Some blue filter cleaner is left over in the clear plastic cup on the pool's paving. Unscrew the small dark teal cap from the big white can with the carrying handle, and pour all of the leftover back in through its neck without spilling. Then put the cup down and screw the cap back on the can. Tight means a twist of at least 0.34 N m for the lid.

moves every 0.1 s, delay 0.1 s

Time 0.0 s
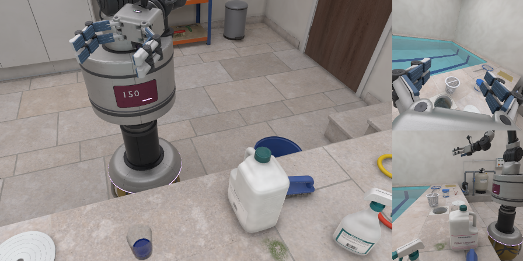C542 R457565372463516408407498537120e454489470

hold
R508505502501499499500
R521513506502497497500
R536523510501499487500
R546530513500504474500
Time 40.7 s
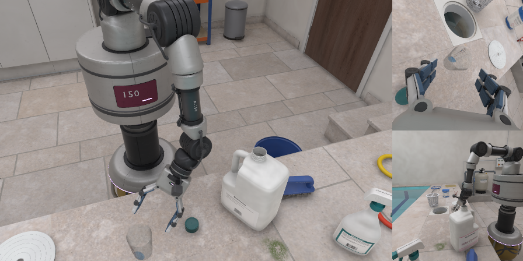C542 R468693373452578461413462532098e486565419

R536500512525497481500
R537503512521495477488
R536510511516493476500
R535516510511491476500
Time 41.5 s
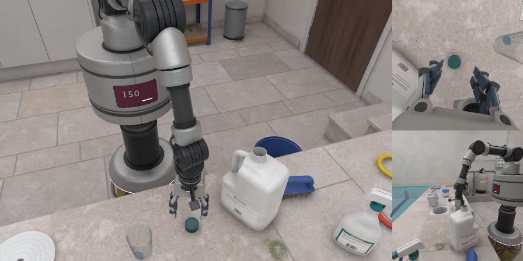C542 R494703382499600500400499505075e478567415

R502512500
hold
hold
hold
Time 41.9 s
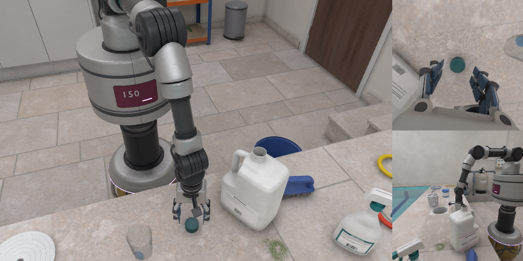C542 R495708382500600500400500504074e478570415

R500512500500500500496
R500524500500500500486
R500530501
R500525500
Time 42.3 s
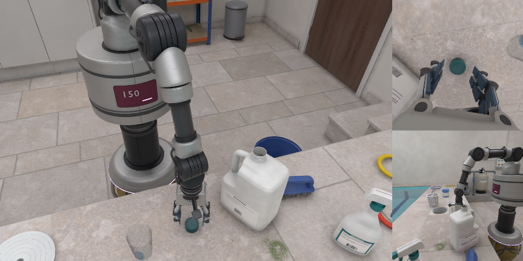C542 R495712383500600500400500504070e478575415

R500515500
hold
hold
R500499500500500500460
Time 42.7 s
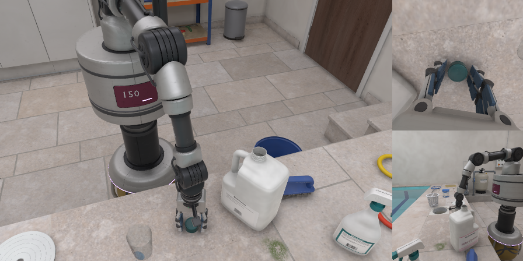C542 R495719383500600500400500504060e478582415

R500500500500500500460
R500500500500500500460
R500500500500500500460
R500500500500500500460
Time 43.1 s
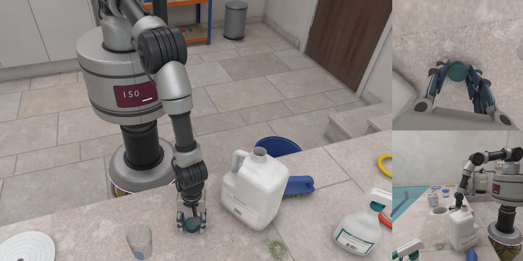C542 R495719383500600500400500504048e478582415

R500500500500500500490
R500500500500500500490
R500500500500500500490
hold
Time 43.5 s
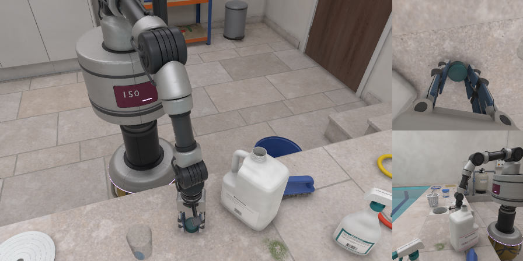C542 R495719383500600500400500504045e478582415

hold
hold
hold
R500487500
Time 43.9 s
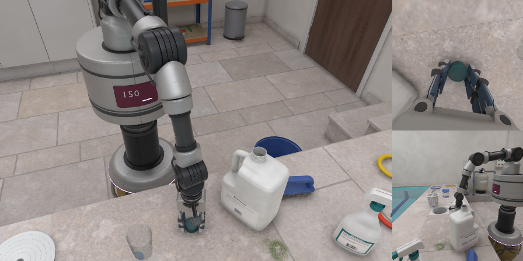C542 R495719383500600500400500504045e478582415

R500472500
R500454499
R500444500
R500437500
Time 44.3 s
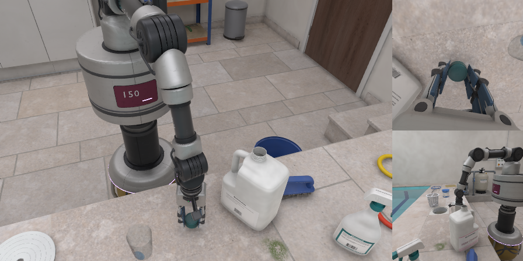C542 R495709383500600500400500504045e478571415

R500434500
R500433500
R501432500501499500500
R503433501501498500500
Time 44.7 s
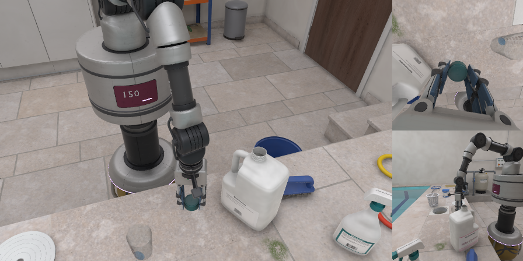C542 R495683382500600500400500504045e476547418

R506434503500497501500
R514436506500496501500
R524440510501494501500
R537448514501491500500
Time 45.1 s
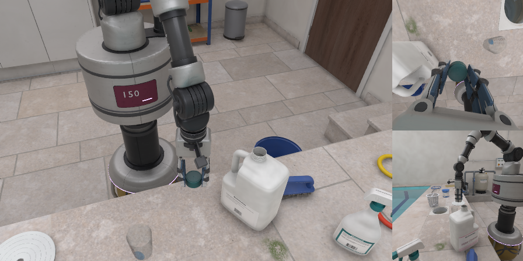C542 R498656384500600499400500501045e474527427

R547458518501488500500
R556472521500487500500
R561483523500486500500
R561494524501487500500
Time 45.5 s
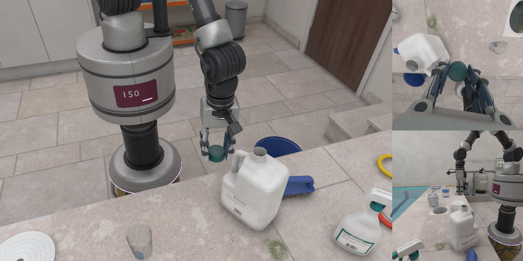C542 R518638391500600499401499484045e482518440

R558500523501488500500
R549503519500490499500
R537503515500492499500
R523502509500495499500
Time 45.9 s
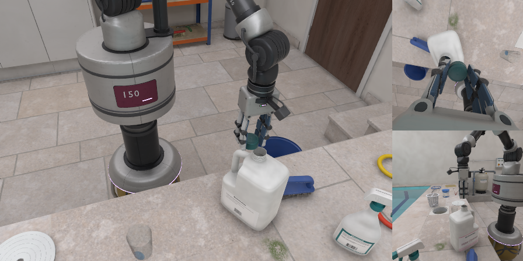C542 R538637399499600500405499470045e491523443

R513501505
R505500502500499499500
hold
R500500500
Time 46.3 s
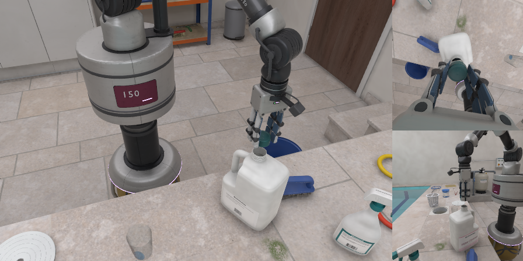C542 R545638402500600500406500465045e494525445

hold
hold
hold
R500511500
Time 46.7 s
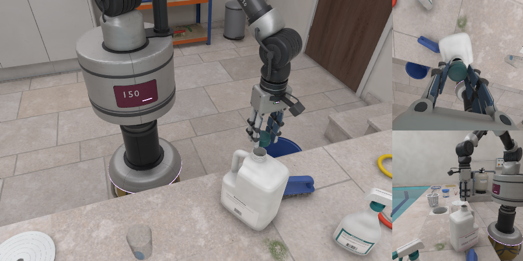C542 R545638402500600500406500465045e494525445

R500523500
R500527500
R501521499500500500500
R500514500
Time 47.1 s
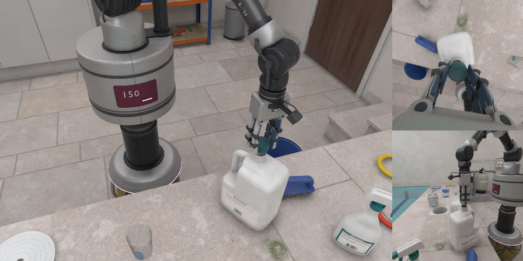C542 R545645402500600500406500465045e496529443

R500510500
R500506500
hold
hold
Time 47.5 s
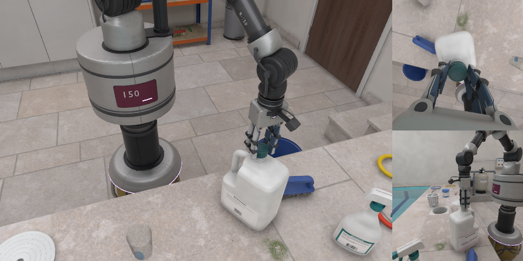C542 R545650402500600500406500465045e497532442

hold
R500500500
R500504500
R500508500
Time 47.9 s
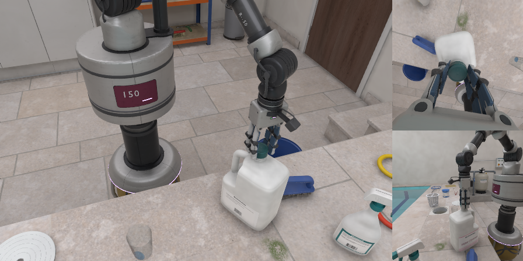C542 R545650402500600500406500465045e497532442

R500510500
R500508500500503500500
R499505500500516500500
R499505500500533500500
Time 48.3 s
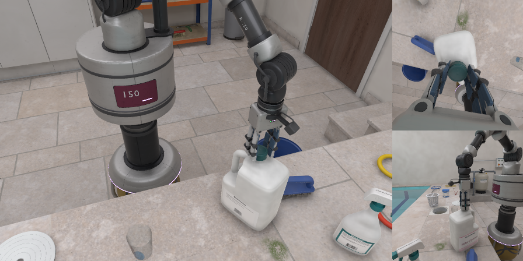C542 R545652402500600500406500466045e498534442

R499505500500548500500
R499505500500556500500
R499505500500560500500
R499505500500561500500
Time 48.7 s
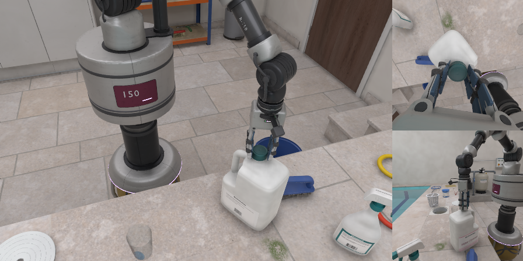C542 R545652402500600500403500523045e498534442

R499505499500562501500
R499505499500562501500
R499505499500561500500
R499505499500561501500
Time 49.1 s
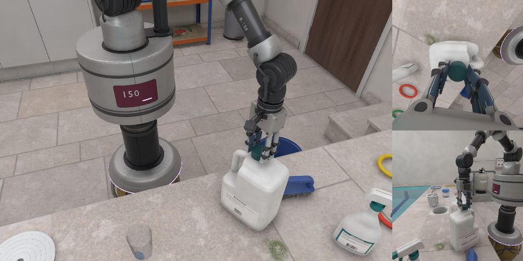C542 R545652402500600500453500588045e498534442

R499505499500562501500
R499505499500561500500
R499505499500561500500
R499505499500561500500
